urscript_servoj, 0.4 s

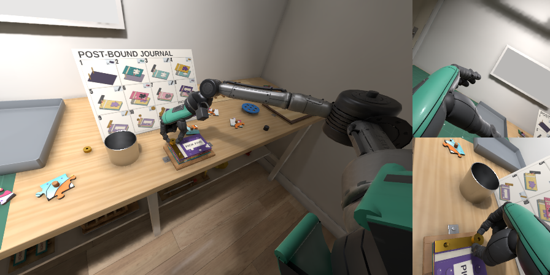R joints 108 69 -102 100 107 -49 -28, 553 -250 59, -2 0 -100, 61 79 -1, 7, tips 15 31 124, 15 63 125, 7 45 63, -10 43 56, -22 42 51. L joints -10 12 70 140 104 -57 26, 364 393 286, 69 -71 -14, -69 -60 -41, 96, tips 15 12 123, 21 -106 124, 4 -106 125, -13 -107 122, -28 -104 102. Torso joints 152. Base. Head -37 29. Camera 181 -54 439, 56 -52 -64, -58 -80 15
servoj([1.8872, 1.2079, -1.7765, 1.7527, 1.8725, -0.8513, -0.4942]) # right
rq_move(235) # right
set_thumb([0.015, 0.031, 0.124]) # right
set_index([0.015, 0.063, 0.125]) # right
set_middle([0.007, 0.045, 0.063]) # right
set_ring([-0.010, 0.043, 0.056]) # right
set_little([-0.022, 0.042, 0.051]) # right
servoj([-0.1749, 0.2107, 1.2233, 2.4500, 1.8133, -0.9872, 0.4517]) # left
rq_move(0) # left
set_thumb([0.015, 0.012, 0.123]) # left
set_index([0.021, -0.106, 0.124]) # left
set_middle([0.004, -0.106, 0.125]) # left
set_ring([-0.013, -0.107, 0.122]) # left
set_little([-0.028, -0.104, 0.102]) # left
set_torso([0.152])
set_base([0.000, 0.000, 0.0000])
set_head([-0.6401, 0.5084])

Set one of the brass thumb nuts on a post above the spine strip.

servoj([1.8871, 1.2081, -1.7754, 1.7527, 1.8723, -0.8520, -0.4943]) # right
rq_move(221) # right
set_thumb([0.006, 0.029, 0.124]) # right
set_index([0.024, 0.065, 0.125]) # right
set_middle([0.007, 0.045, 0.066]) # right
set_ring([-0.010, 0.042, 0.058]) # right
set_little([-0.021, 0.041, 0.053]) # right
set_base([0.000, 0.000, -0.0001])
